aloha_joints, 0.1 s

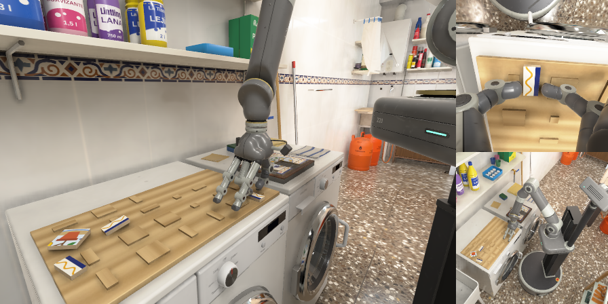R joints 42 39 7 130 -20 14 -76, 379 -220 35, 1 2 -100, 61 79 2, 27, tips 0 -27 158, 30 124 157, 0 24 160, -30 125 157. Torso joints 874. Base. Camera 425 402 324, 5 -96 -27, -100 -4 -1
[0.739, 0.673, 0.129, 2.273, -0.357, 0.242, -1.328, 0.18, 0.000, -0.027, 0.158, 0.030, 0.124, 0.157, 0.000, 0.024, 0.160, -0.030, 0.125, 0.157, 0.874, 0.000, 0.000, 0.000]

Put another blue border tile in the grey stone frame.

[0.731, 0.692, 0.120, 2.267, -0.356, 0.225, -1.319, 0.18, 0.000, -0.026, 0.158, 0.030, 0.124, 0.157, 0.000, 0.024, 0.160, -0.030, 0.126, 0.156, 0.874, 0.000, 0.000, 0.000]
